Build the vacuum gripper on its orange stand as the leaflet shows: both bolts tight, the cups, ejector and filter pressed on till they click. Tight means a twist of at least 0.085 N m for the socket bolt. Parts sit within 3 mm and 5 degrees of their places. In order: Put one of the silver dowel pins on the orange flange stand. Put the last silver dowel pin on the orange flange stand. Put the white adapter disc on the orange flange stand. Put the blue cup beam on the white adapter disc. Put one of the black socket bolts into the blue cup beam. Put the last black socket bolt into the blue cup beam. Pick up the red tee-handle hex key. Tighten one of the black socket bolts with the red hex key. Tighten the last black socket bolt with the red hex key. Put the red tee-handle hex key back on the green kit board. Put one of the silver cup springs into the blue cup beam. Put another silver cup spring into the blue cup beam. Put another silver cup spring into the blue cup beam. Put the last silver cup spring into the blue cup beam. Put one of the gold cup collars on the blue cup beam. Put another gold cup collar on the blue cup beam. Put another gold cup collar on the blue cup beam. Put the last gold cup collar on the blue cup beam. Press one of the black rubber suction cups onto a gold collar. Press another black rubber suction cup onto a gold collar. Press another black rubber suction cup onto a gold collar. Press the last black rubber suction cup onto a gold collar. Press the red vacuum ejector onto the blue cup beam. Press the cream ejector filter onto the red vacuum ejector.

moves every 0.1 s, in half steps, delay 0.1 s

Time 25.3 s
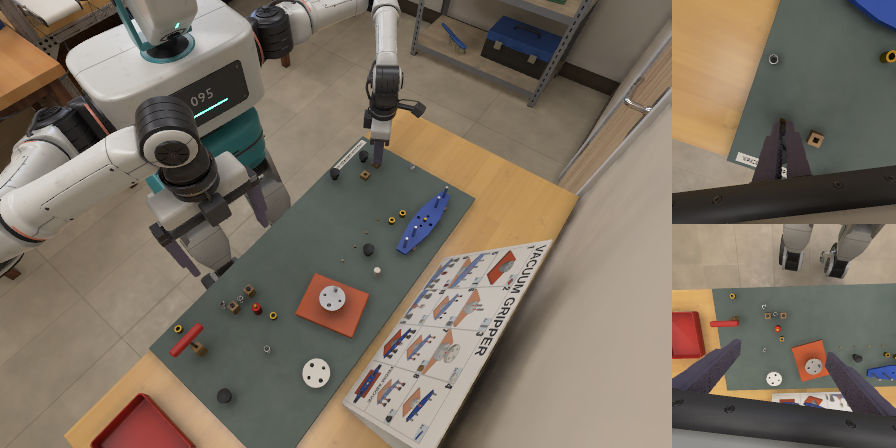C558 R457643330500600500574500567128e390602308 L529706432500600500487500401007e527629506

R503512487500506500460e494492501 L500478500
R506528472500514500460e484486502 L496456493
R510544453500524500500e482490500 L490438472
R513560438500530500500e487508495 L484436444
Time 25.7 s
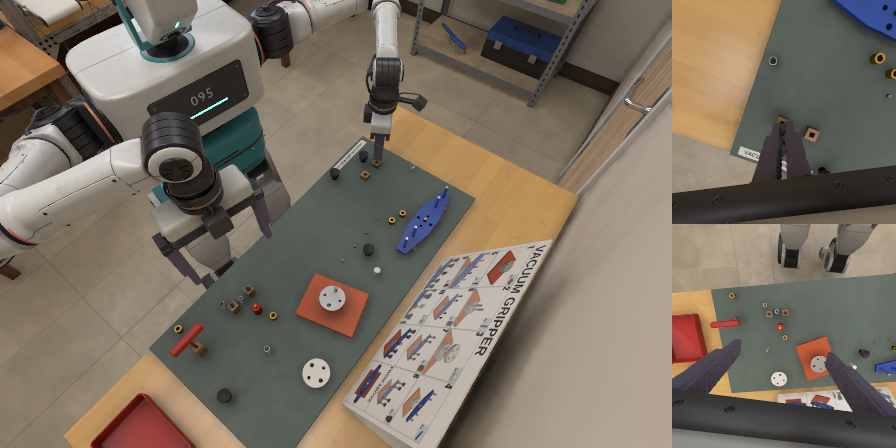C558 R458647325500600500579500562122e388601309 L529699430500600499487499401007e527628506

R515568429500534498463 L477458417
R515570427500534498500 L472480400e549472389
R515570427500534500500 L470490392e541470378
R515570429498536500500 L470490392e528476379
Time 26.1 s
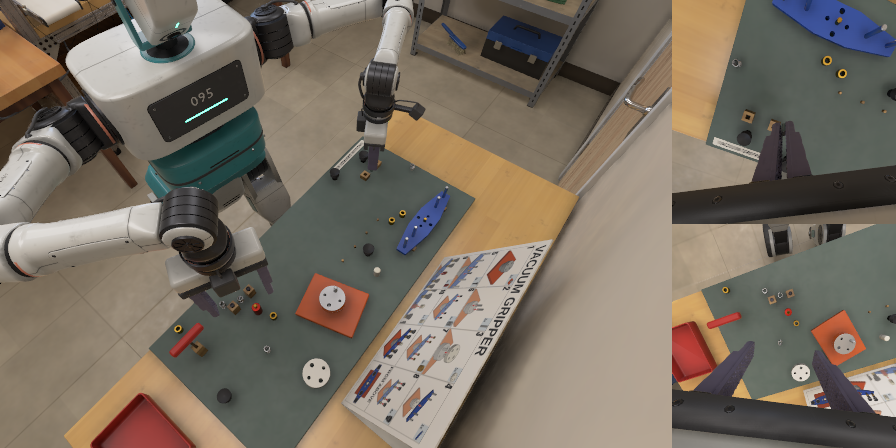C558 R461662310500600501592500540088e387605307 L524691411500600501487501401007e536624488

R517570431498536498500 L470490392e517480384
R517568429498534498500 L468490394
R515568429500534498500 L468488394
R515568431500534498500 L470488392
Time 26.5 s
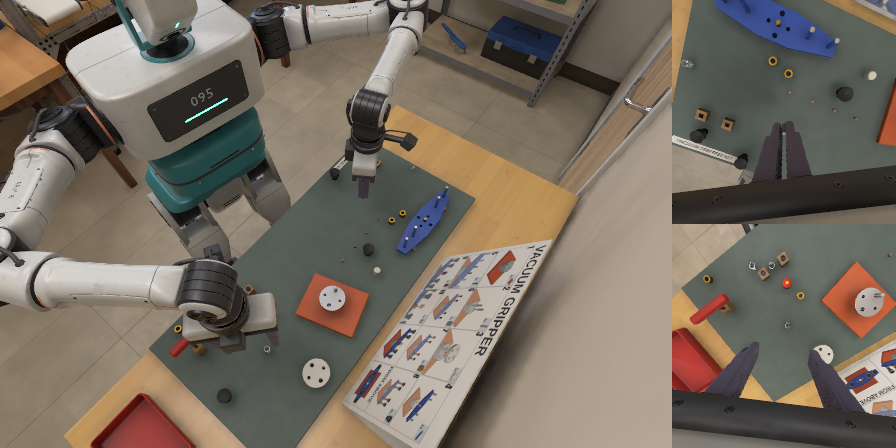C558 R465677294500600500599500514074e390612305 L517689388500600501487501401007e541619462

R515566431498534500500 L470488392
R515558439498530500500 L470490394
R511542459498520498500 L470490394
R507524476498512498500 L470488394e455488399
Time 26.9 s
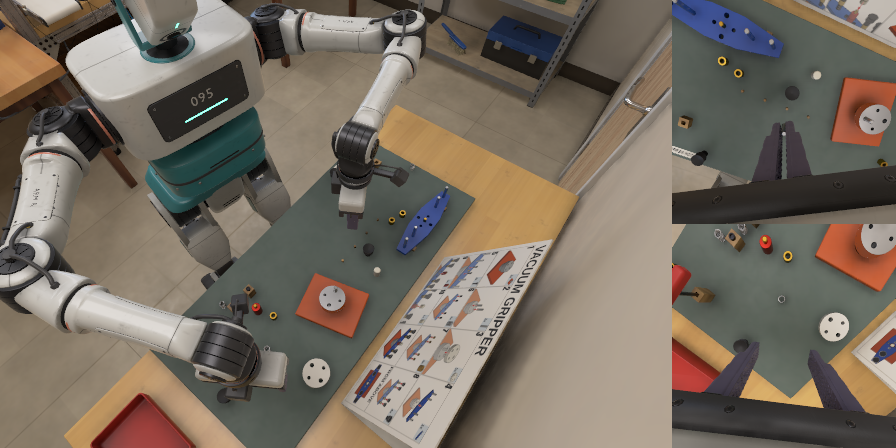C558 R468691281499600501600501490074e397620306 L510687365500600501487501401007e537617438

L470488394
L472488392
L472490392
R500500500 L473498395
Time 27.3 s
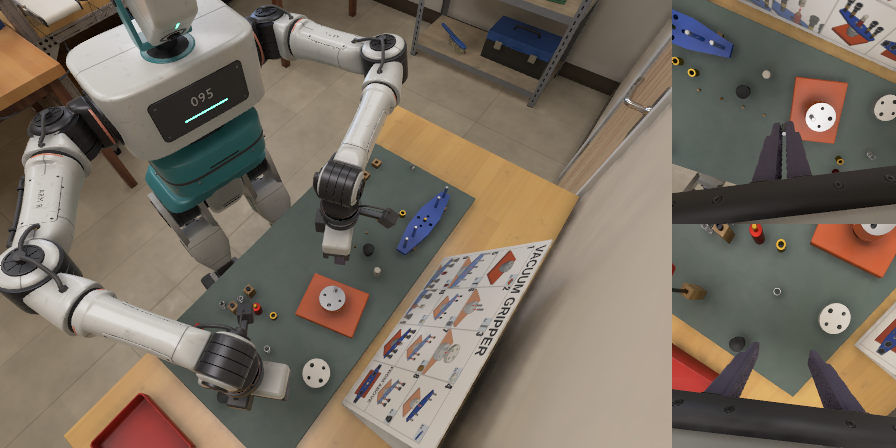C558 R468692279500600500599500487074e398621306 L503684341500600501487501401007e525616416

L475518407
L482536430
L494542464
L504536489
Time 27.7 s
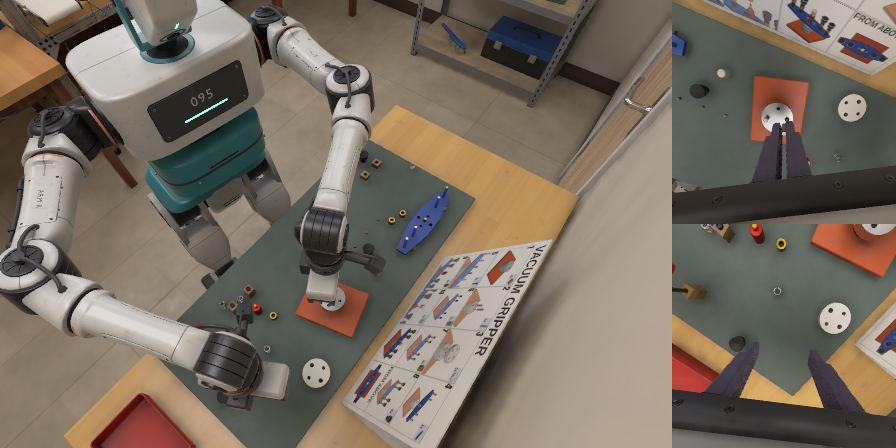C558 R468693279500600500599500487074e398621306 L498689324500600501487501401007e509620399

L506518499
hold
hold
hold
L500504500
